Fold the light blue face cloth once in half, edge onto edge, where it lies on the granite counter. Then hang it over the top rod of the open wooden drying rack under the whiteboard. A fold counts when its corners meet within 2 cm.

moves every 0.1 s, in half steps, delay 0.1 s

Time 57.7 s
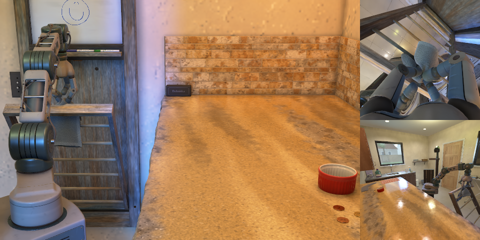C515 R383599678499600500599501487008t500494655i520500625m500520659r480500625e386553609

R502516501
R500514500
R500508500
hold
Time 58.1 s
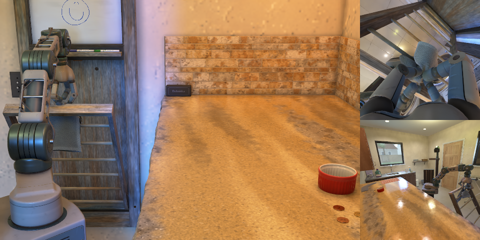C515 R383603679499600500599501487008t500494655i520500625m500520659r480500625e386552608

R500500500
hold
hold
hold
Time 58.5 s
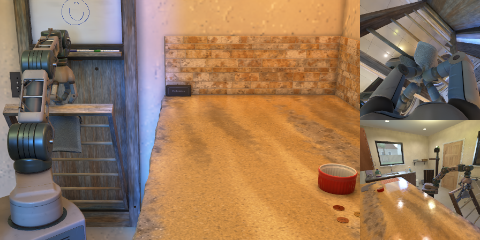C515 R383603679499600500599501487007t500494655i520500625m500520659r480500625e385552608

hold
hold
hold
hold
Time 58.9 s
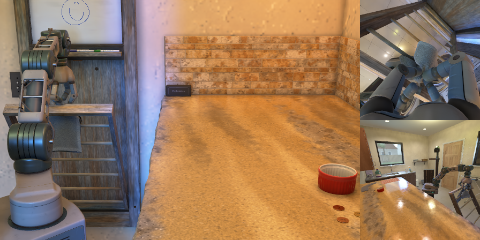C515 R383603679499600500599501487008t500494655i520500625m500520659r480500625e385552608

hold
hold
hold
hold
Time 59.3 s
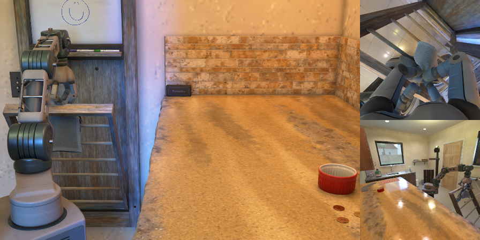C515 R383603679499600500599501487008t500494655i520500625m500520659r480500625e385552608

hold
Rt500495502m500498497
Rt500491499m500506499
Rt500491499m500506499
Rt500491498m500506499
Rt500487501m500506499
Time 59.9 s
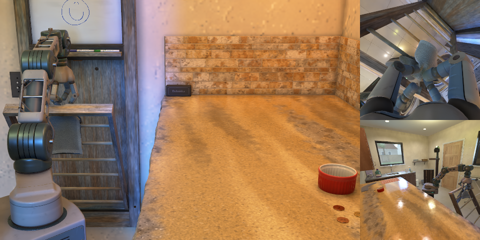C515 R383603679499600500599501487021t500485655i520500625m500525658r480500625e385552608

Rt500485502m500507499
Rt500483502m500509500
Rt500483502m500510501
Rt500487501m500511501
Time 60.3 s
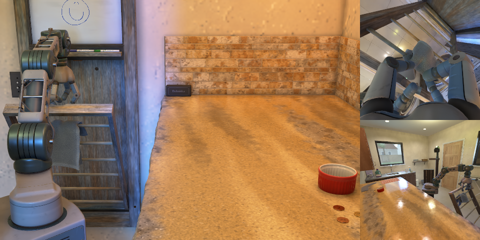C515 R383603679499600500599501487047t500467657i520500625m500533657r480500625e385552608

hold
hold
hold
hold
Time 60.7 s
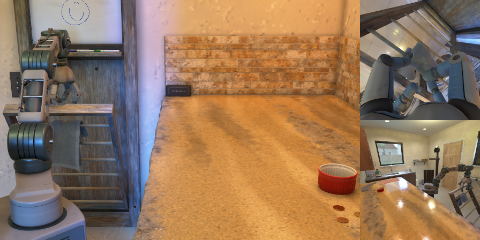C515 R383603679499600500599501487066t500457657i520500625m500542658r480500625e385552608

R501470503506500501500
R502440505512500502500
R507420504517502502500
R516416504520502502500
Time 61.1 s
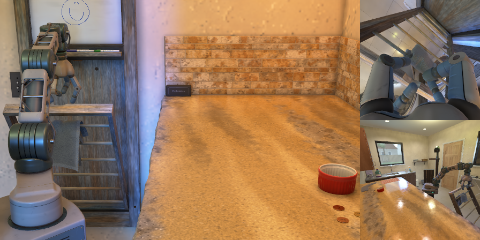C515 R383595680498600506599502487067t500457657i520500625m500543658r480500625e386551607

R525416500522500501500
R530420496524500502500e508482473
R528432495520502502500e506486476
R523448496515502501500e508488482
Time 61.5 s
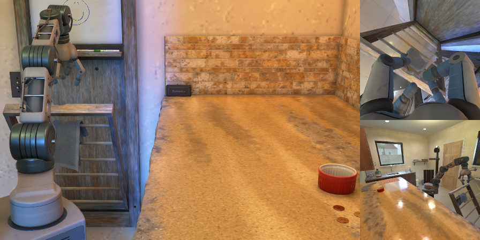C515 R388577680497597523599506487067t500457657i520500625m500543658r480500625e388548603

R514472499509500500500e506492489
hold
hold
hold
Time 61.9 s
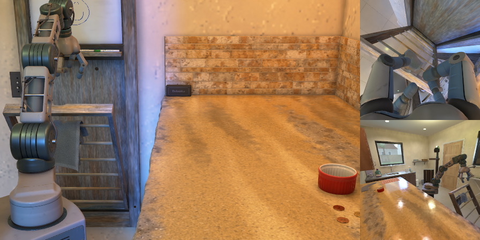C515 R390572680497596528599507487067t500457657i520500625m500543658r480500625e389546600

hold
hold
hold
hold
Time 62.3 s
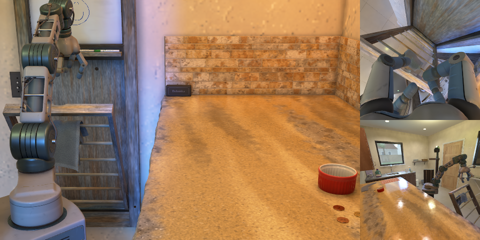C515 R390572680497596528599507487067t500457657i520500625m500543658r480500625e389546600

hold
hold
hold
hold
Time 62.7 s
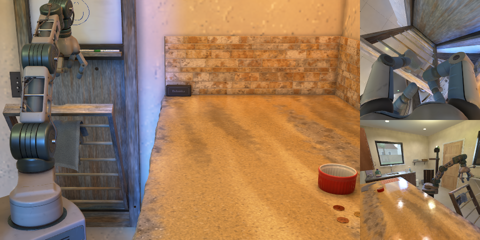C515 R390572680497596528599507487067t500457657i520500625m500543658r480500625e389546600

hold
hold
hold
hold
